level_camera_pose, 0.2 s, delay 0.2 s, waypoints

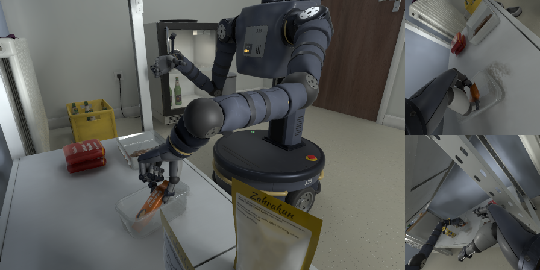R -129 110 1024, 48 11 -87, -88 3 -48, 96, tips 15 -12 123, 21 106 124, 4 106 125, -13 107 122, -28 104 102. L -102 331 475, -19 96 -20, 72 0 -69, 17, tips 14 -25 124, 15 -69 125, 6 -45 64, -10 -43 57, -22 -42 51. Camera 781, -1 37 93, 100 2 0
R468528506548511413412503452096t500500500i500500500m500500500r500500500l500500500 L474583369481596480572500431017t500500500i500500500m500500500r500500500l500500500

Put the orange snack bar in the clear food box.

L475583369481596480572500431015t499500500i500501500m500500499l501501501
